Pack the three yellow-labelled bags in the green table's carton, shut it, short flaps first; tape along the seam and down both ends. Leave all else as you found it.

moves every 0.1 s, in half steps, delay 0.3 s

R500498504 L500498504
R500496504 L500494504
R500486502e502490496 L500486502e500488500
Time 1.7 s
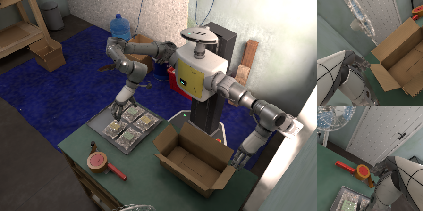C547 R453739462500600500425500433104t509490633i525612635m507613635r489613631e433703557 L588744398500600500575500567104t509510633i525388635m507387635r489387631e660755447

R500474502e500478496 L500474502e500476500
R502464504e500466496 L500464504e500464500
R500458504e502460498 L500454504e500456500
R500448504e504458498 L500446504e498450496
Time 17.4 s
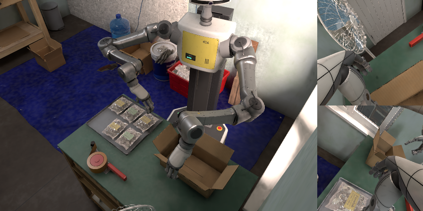C547 R473764498500600500571500430092t510497634i525605635m506605635r489606631e414725591 L514751390511599513564483575077t510501634i525407636m506409635r489412632e601716445

Lt502489500
Lt500498500i500502500m500501500
Lt500488499i500508499m500504499
R502506502 L502500504t500499500i500500499m500500501
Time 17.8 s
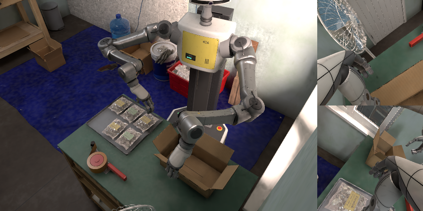C547 R474764498500600500571500430092t510497634i525605635m506605635r489606631e414726591 L514751390511599513564483575056t512489634i525416636m506416635r489416632e601716445

R502532500 L504512506502500498500t500498500i500500499m500501500
R500560498 L508524506504500496500t500501500i500496500m500498500
R500582496 L508530506504500496500t500499500i500498501m500499500
R500592496 L508530508504500496500
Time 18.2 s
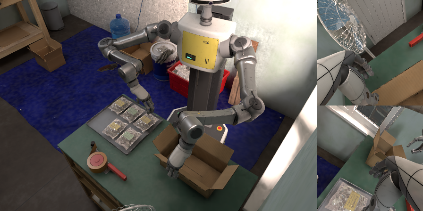C547 R474767498500600500571500430092t510497634i525605635m506605635r489606631e415727591 L514752391511598514564482575047t513482634i525419635m506418635r489416632e601716445

R502584498 L508530508504500496500
R502570500 L508530508504500498500
R502558500 L508528508504500498500
R502550502 L508528506504500496500
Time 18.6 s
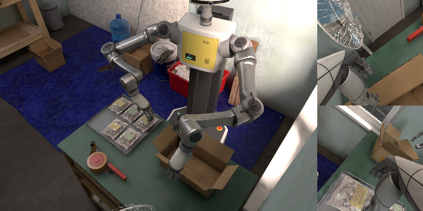C547 R473784497501600501572500430092t510497634i525605635m506605635r489606631e417735592 L516758392514598516563478575048t513481634i525417636m506417635r489416632e601719446

R502544502 L508526506504500496500
R500540502t500502500i500497500m500498500r500498500 L506520506504500498500t500498500i500503500m500502500r500502500
R502524502t501506500i500494500m500494500r500494500 L504512504t501495501i500506500m500506500r500506500
R502508500t502510500i500491500m500491500r500491500 L502504502t501492501i500509500m500509500r500509500
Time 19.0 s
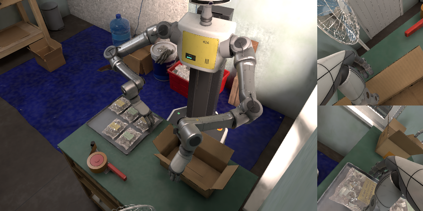C547 R473798496500600501572500430092t510497634i525605635m506605635r489606631e421744593 L517766393517597520562474574048t513481634i525417636m506417635r489416632e601722447

R502500500t502511500i500490500m500490500r500490500 L502500502t502490500i500511500m500511500r500511500
Rt502512500i500489500m500489500r500489500 Lt502489500i500506500m500511500r500511500
Rt502513500i500488500m500489500r500489500 Lt501495500i500506500m500505500r500506500
Rt500502500i500499500m500499500r500494500 Lt501496500i500504500m500504500r500504500
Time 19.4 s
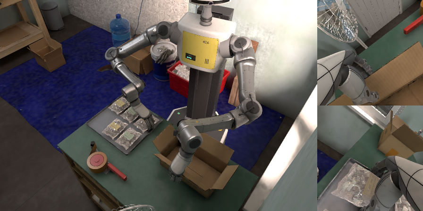C547 R473802496500600500571500430079t511503634i525599635m506599635r489599631e422746594 L517767393518596521562473573035t514475635i525424636m506424636r489423632e601723447

Rt501511500i500495500m500498500r500495500 Lt500499499i500503499
Rt501520498i499490499m500496499r500495500 Lt501492498i499505499m500504499
Rt502531496i499482499m500491499 Lt500498500i500503500m500502500r500503500
Rt503539490i499477496m500487497r500495500 Lt500498501i500504501m500505500r500506500
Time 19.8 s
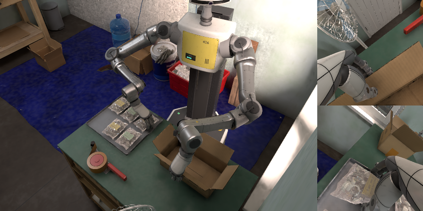C547 R473802496500600500571500430066t512509634i525591635m506591635r489590631e422746594 L517767394518596521562473573019t516467634i525432636m506432636r489432632e601723447

Rt503534490i499479496m500487498r500492500 Lt500499501i501504500m500505500
Rt501521494m500489499r500489500 Lt501496501i500506500m500505500r500506500
Rt499507499i500492499r500489500 Lt501495500i500506500m500505500r500506500
Rt498499501i501497500m500495500r500490500 Lt501495500i500505500m500505500r500506499
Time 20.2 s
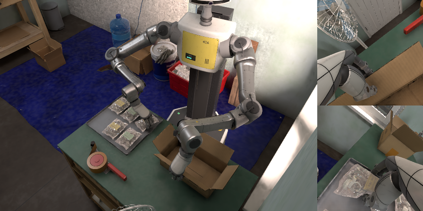C547 R473802496500600500571500430029t516534631i524576634m506582634r489586632e422746594 L517767394518596521562473573012t516464634i525436636m506437636r489437632e601723447

Rt498496502i501499501m500497501r500491499 Lt501494500i500505500m500505500r500502499
Rt498496502i501500501 Lt501486495i499507497m500503498r500503499
Rt499497502i500500501m500499501 Lt503472488i497514493m500506496r500504498
Rr500495499 Lt505460478i495521488m499509494r500506497
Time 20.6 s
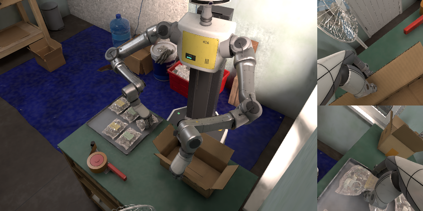C547 R473802496500600500571500430020t516536631i524571634m507575634r489576632e422746594 L517767394518596521562473573002t517461635i525442636m506442636r489442632e601723447

Rm500499500r500495500 L498498506500502500500t505462479r500507497
Rt500501500 L488498516500512500500t505463480i495521489m499511494r500506497
Rt500501500r500496500 L479498527500522500500t504464480i495522489
Rt499500500 L473498535498528500500t504464481
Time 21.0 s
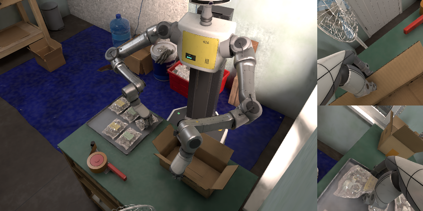C547 R473801496500600500571500430026t515531634i524572635m507574635r489572632e422746594 L518767394518596521562473573000t517457634i525443635m506443635r489442631e601723447

L469498541498532502500t504464481r500505498e484496498
L469498543500534502500t504464481
L469498543500536500500t504464481
L471500543500536500500t504464481i495523488
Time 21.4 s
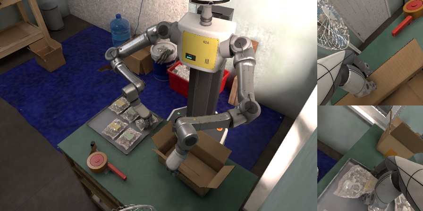C547 R473802496500600500571500430026t515530634i524572635m507573635r489570632e422746594 L513767399521596517574473561000t517457634i525443635m506443635r489443631e599723447

L473500543500536500500t504464481
L475498545500536500500t504464481
L477498547500536500500t504464481i495524488
L481498546500534500500t504464481
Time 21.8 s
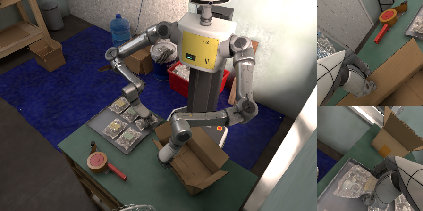C547 R473802496500600500571500430027t515529634i524572635m506573635r489570632e422746594 L506767408525596511588473539000t517457634i525442635m506443635r488443631e596722447

R502490502 L481498546500534500500t503464481
R502466502 L481498548500536502500t503464481
R502444500 L485500548500536502500t503464481
R502432500t500501500 L489500548500536500500t503464481
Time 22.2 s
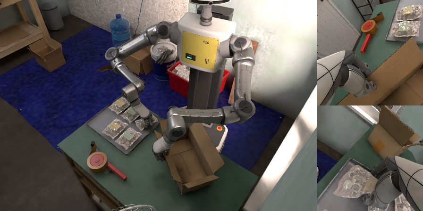C547 R473801496500600500571500430027t515529634i524572635m506573635r489570632e422746594 L501767418528596504595472515000t517457634i525442636m506443635r488444631e593722448

R502430502 L491500546500536500500t503464481
R504430502 L491498548500536500500t503464481
R502436500 L493498548500536500500t503464481
R502440500 L495500546500534500500t503464481
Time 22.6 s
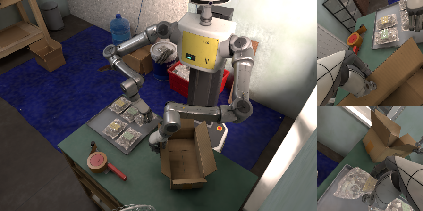C547 R473790496500600500571500430028t515529634i524572635m507573635r489569632e419741593 L497767428527596496595472489000t517457634i525442636m506443635r488444631e591723448

R504452502 L499500546502534500500t503464481
R504474502 L501500546502536500500t503464481
R502492500 L503500546500536502500t503464481
L503498544500536502500t503464481r500503499
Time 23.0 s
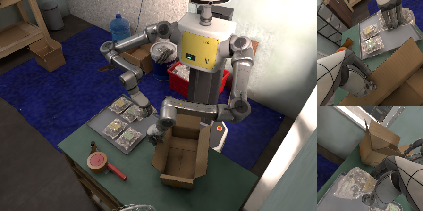C547 R473776497500600500571500430028t515528634i524572635m507573635r489569632e416733591 L495767438526596489589472464000t517457634i525442636m506444635r488444631e589723449

L505498542500536500500t503464481
L505500542500534500500t502464481e490494500
L505500538500530500500t502464481
L507500528502522500500t502464481r501504499
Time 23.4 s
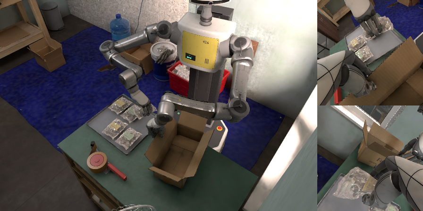C547 R473775497500600500571500430028t515528634i524572635m506573635r489569632e416731591 L495767447522596483576472441000t517457634i525442636m506444635r488444631e587724449

L504498520502516500500t502464481
Lt502464481i494525487
Lt502464481
Lt502464481r500504498
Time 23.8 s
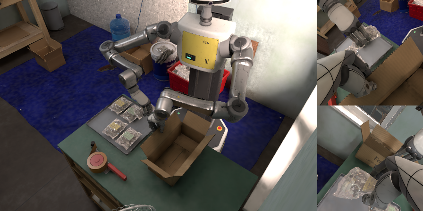C547 R473775497500600500571500430028t515528634i524572635m507573635r489569632e416732591 L496767454518596479562472427000t517457634i525442636m506444635r489445631e586723449

Lt502464481
Lt502464481
Lt502464481
L504500500t502464481
L504500498t502464481
Lt502464481
Lt502464481
Lt502464481
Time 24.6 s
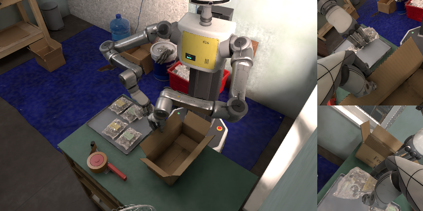C547 R473775497500600500571500430028t515528634i524572635m506573635r489569632e416732591 L496767455518596479562472427000t517457634i526442636m506444635r489445631e586723450

Lt501469485i495522489m500509495r500503499
Lt500487495i498509496m500504498r500501500
Lt500501500i501500500m499500500r500499500
Li501499500m499499500
hold
Lt500500499i500499500m500499500r500499500
Lt500501500i500498500m500498500r500497500
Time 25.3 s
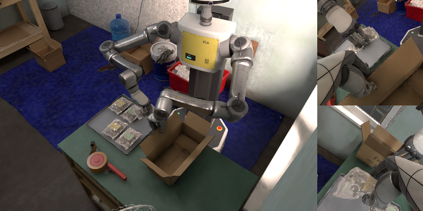C547 R473775497500600500571500430028t515528634i524572635m507573635r489569632e416732591 L496767454518596479562472426000t517458634i526442636m506443635r489444632e586723449

Lt499506500i500494500m500493500r500493500
Lt498510500i499491499m500490500r500491499
Lt498512500i499490499m500489500r500491499
Li499491500m501491500r500490500
Lr500491501
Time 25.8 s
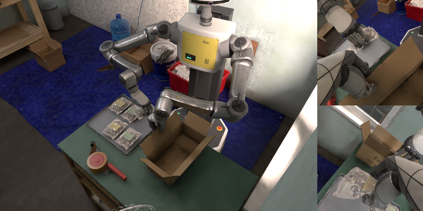C547 R473775496500600500571500430028t515528634i524572635m507573635r489569632e416732591 L496767454518596479562472426006t517461634i526438636m506440635r489440631e586723449

Li500498500
Lm500499500
L502496502m500499500
L500478504502492504500t499504500i500496500m500496500r500496500
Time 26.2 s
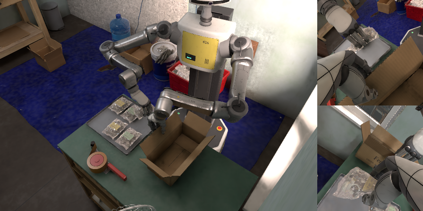C547 R473775497500600500571500430028t515528634i524572635m506573635r489569632e416732591 L496767454518596479562472426029t515472634i525426636m507427635r489427631e586723449

L498454506506484508500t499507500i500492500m500492500r500493500
L502436504508476510500t499508500i500491500m500492500r500492500
R504496500 L508426498510470510500t500501500i500499500m500499500r499500500
R504474500 L531442471508472510500t500501500i500499500m500499500r500499500
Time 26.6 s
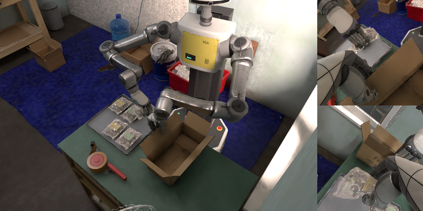C547 R473775496500600500571500430028t515528634i524572635m507573635r489569632e416732591 L495766455517596480564473428031t515473634i525426635m507426635r489425632e586723449

R502446500 L559468441506480508500t499504500i500497500m500496500r500496500
R504420500 L576486422504484508500t499508500i500492500m500491500r500491500
R506404496 L578492420504486506500t498511500i500490500m500490500r500489500
R513410476 L576492422502486504500t498511500i500489500m500489500r500489500
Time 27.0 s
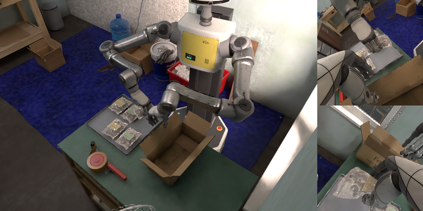C547 R473773496500600500571500430028t515528634i524572635m507573635r489569632e416731590 L497752453513598489578483440042t514478634i525420635m507420635r489420632e593719447

R525428449502498502500 L574492422502486504500t498511500i500489500m500489500r500489500
R536456425 L576492420502486504500t498511500i500489500m500489500r500489500
R542482411502498502500 L576494420502486504500t498511500i500489500m500489500r500489500
R546496405 L576492422502486506500t498511499i500491500m500489500r500489500
